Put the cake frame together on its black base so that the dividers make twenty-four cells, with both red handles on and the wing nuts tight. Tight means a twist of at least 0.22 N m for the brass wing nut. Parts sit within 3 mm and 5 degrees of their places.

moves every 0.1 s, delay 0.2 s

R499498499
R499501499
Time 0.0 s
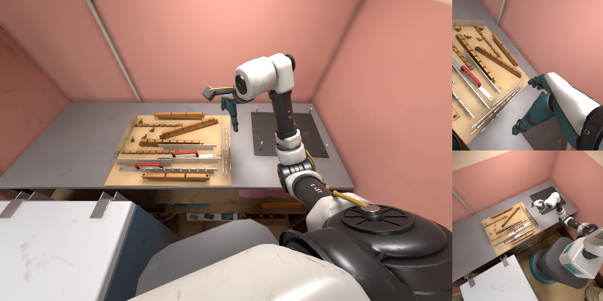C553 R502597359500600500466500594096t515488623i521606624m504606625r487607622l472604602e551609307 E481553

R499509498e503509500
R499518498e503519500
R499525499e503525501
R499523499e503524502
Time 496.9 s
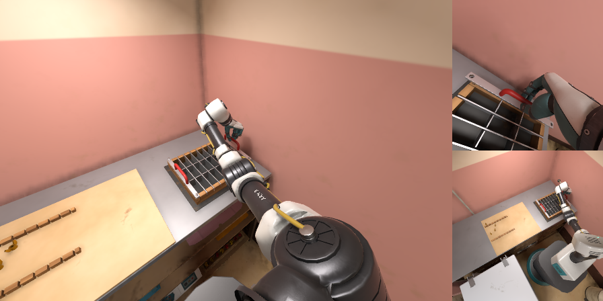C540 R508622423499600500578501563008t516535624i524557626m507558626r490543556l478542551e511595332 E455538

R504504498
hold
R501499498
hold
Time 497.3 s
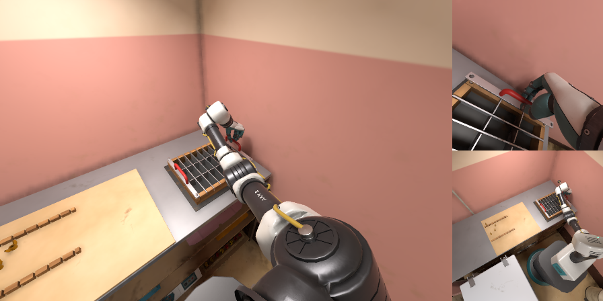C540 R510625423501600499577500563008t516535624i524557626m507558626r490543556l478542551e512596332 E455538

hold
hold
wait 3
R499499499500500499500
R498500499
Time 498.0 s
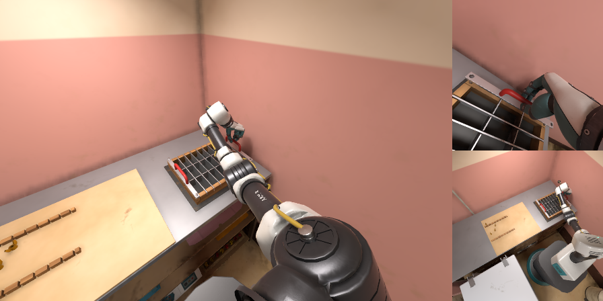C540 R510625423501600499577500563008t516535624i524557626m507558626r490543556l478542551e513596332 E455538

R498500497
R500499496
R502498496
R504498498t501517494i497490496
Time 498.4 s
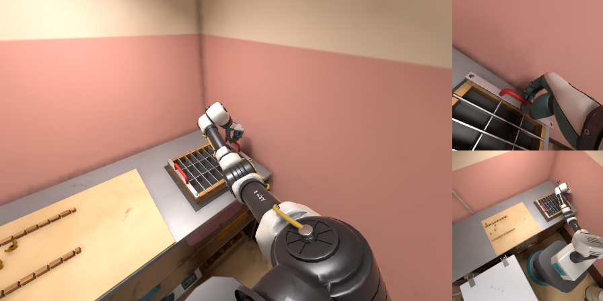C540 R510626423502600499577499563008t516535624i524557626m507558626r490543556l478542551e512596332 E455538

R503498500
R501499501
R499499500
R498499499
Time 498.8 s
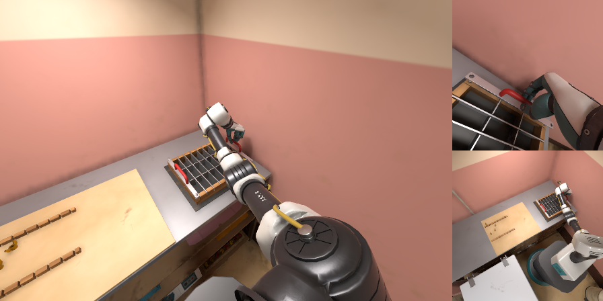C540 R511626424502600499578499563008t515535624i523557626m507557626r490543556l478542551e513597332 E455538

R498500498
R500501497
hold
hold
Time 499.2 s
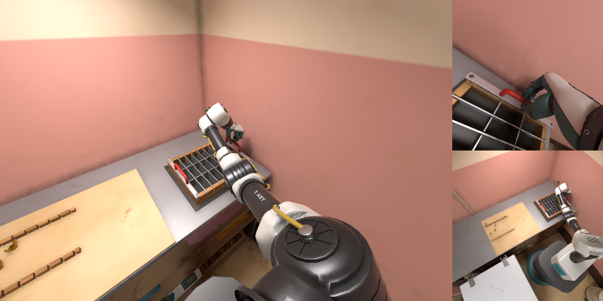C540 R510627424502600499577499563008t515535624i523557626m507557626r490543556l478542551e512596332 E455538

R500497498
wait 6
R499500499
R498502499501500500500
R499503498
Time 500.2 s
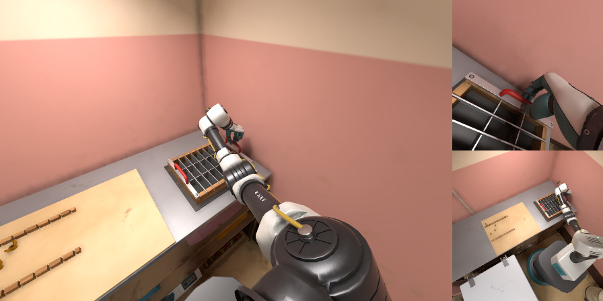C540 R510628423502600499577499563008t515535624i523557626m507557626r490543556l478542551e512597331 E455538

R500502496
R502502497
R503500498
R503498499
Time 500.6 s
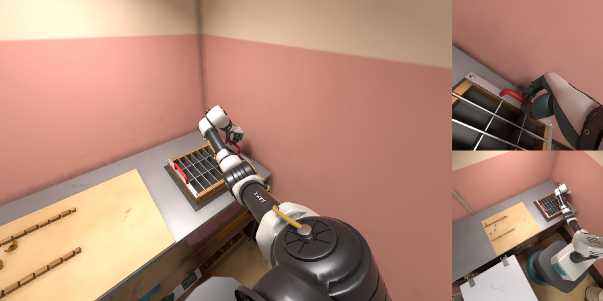C540 R510629423502600500577499563008t515535624i523557626m507557626r490543556l478542551e512598331 E455538

R501498500
R499498500
R497498500
R497499498
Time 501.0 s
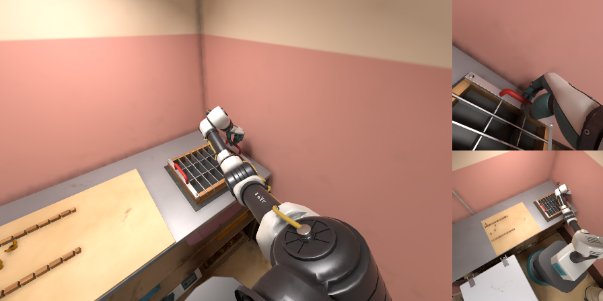C540 R511630424502600500578499563008t515535624i523557626m507557626r490543556l478542551e512598331 E455538

R498499497
R500501496i499491497
R501501496
R502502498
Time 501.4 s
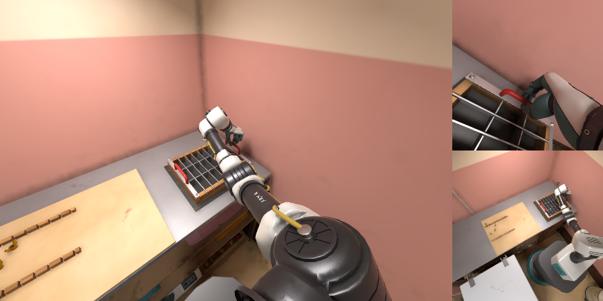C540 R510631424502600500578499563008t515535624i523557626m507557626r490543556l478542551e512598331 E455538

R501501500
hold
hold
hold
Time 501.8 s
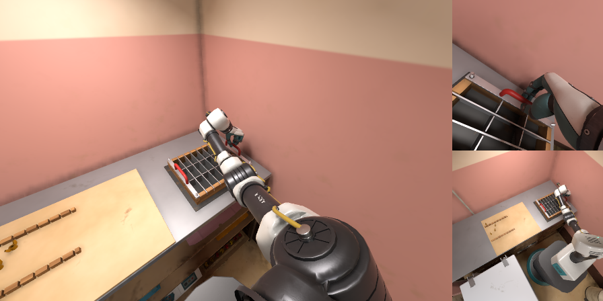C540 R510632424502600500577499563008t515535624i524557626m507557626r490543556l478542551e512599330 E455538

hold
R500499498
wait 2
R500498498
R501496498
R501495499
R501494499
R500494499500500500500
R500495498
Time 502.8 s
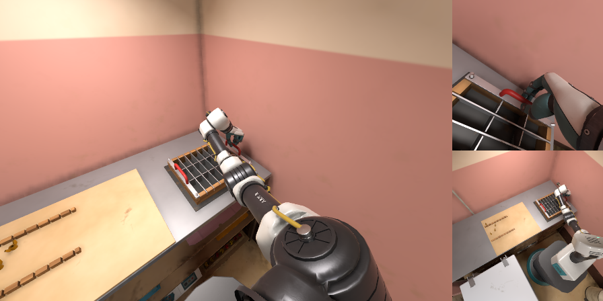C540 R510632424502600500577499563008t515535624i524557626m507558626r490543556l478542551e512598331 E455538

hold
hold
hold
hold
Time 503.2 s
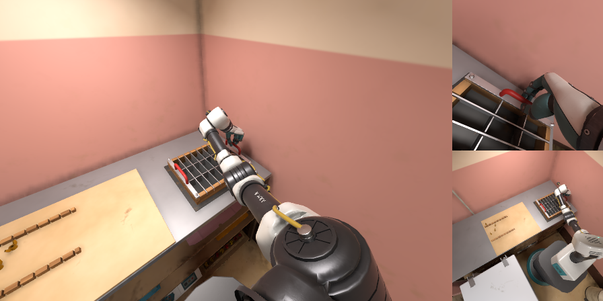C540 R510631424502600500577499563008t515535624i524557626m507558626r490543556l478542551e512598331 E455538

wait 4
R499498498
R498498499
R499498498
R500498496
R501499496
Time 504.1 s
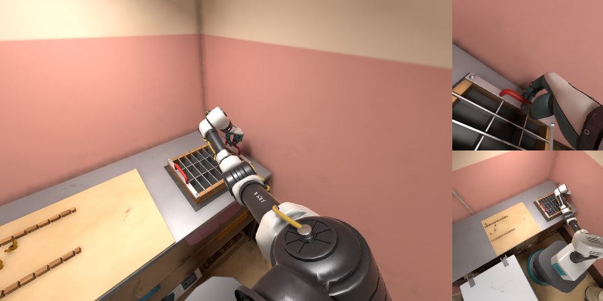C540 R510631424502600500578499563008t515535624i524557626m507558626r490543556l478542551e512598331 E455538

R502498498
R503498500
R502498500
R499498500
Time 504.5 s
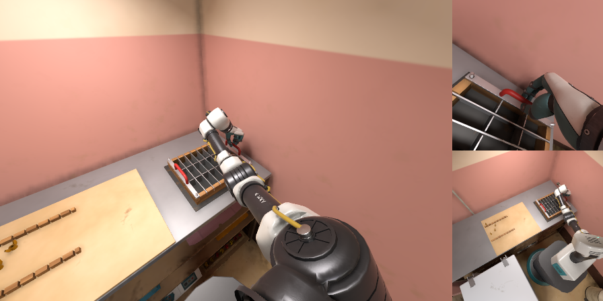C540 R510632423502600500577499563008t515535624i524557626m507558626r490543556l478542551e512599330 E455538

hold
R498498498
R498498497
R499499496
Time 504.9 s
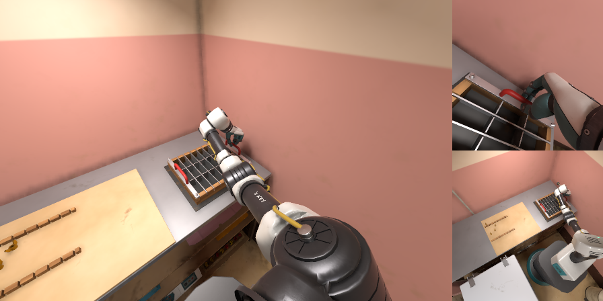C540 R510632424502600500578499563008t515535624i524557626m507558626r490543556l478542551e512598331 E455538

R501499496
R502499498
R501499499500501500500
hold
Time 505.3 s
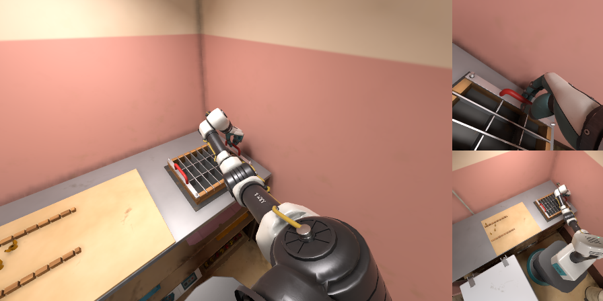C540 R510632423502600500577499563008t515535624i524557626m507557626r490543556l478542551e512599330 E455538

hold
R500499499
hold
hold
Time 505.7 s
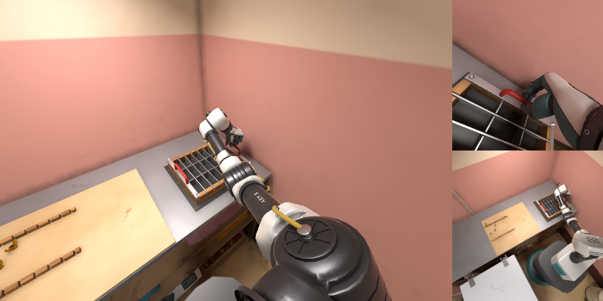C540 R510632424502600500578499563008t515535624i524557626m507557626r490543556l478542551e512598331 E455538

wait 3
R501497498
R501496498
R501495498m499491496
R500494498500500500500
R500494499
R500495499
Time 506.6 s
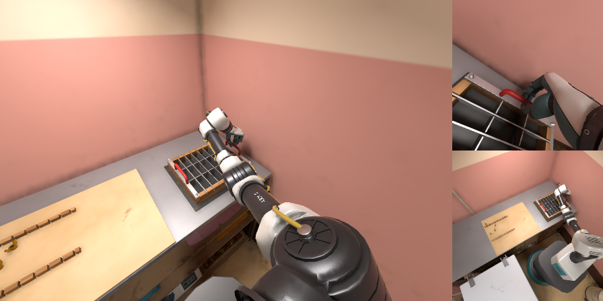C540 R510632424502600499578499563008t515535624i524557626m507557626r490543556l478542551e512598331 E455538

hold
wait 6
R498498498
R497498499
R498498497
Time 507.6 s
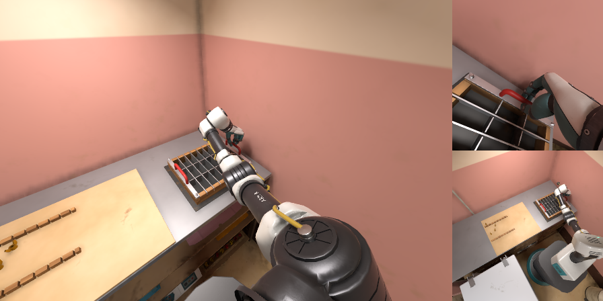C540 R510631424502600499578499563008t515535624i524557626m507557626r490543556l478542551e512597331 E455538

R500498496
R502499496
R504498497
R503498499
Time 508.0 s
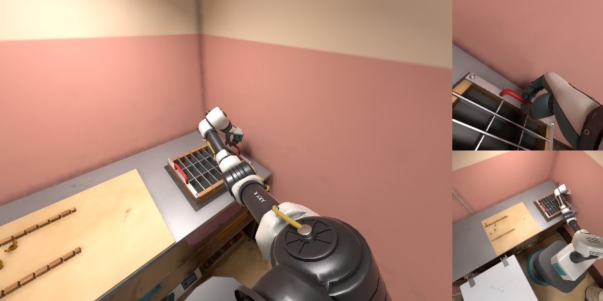C540 R510631423502600499578499563008t515535624i524557626m507557626r490543556l478542551e512598331 E455538

R502498501
R500498501
R498498500
R497498498
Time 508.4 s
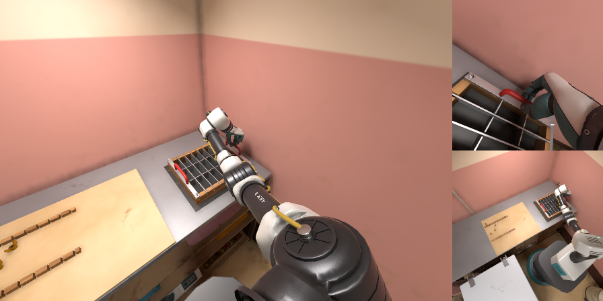C540 R511632424502600499578499563008t515535624i524557626m507557626r490543556l478542551e512598331 E455538

R497498496
R499498495
R501499495
R502499498
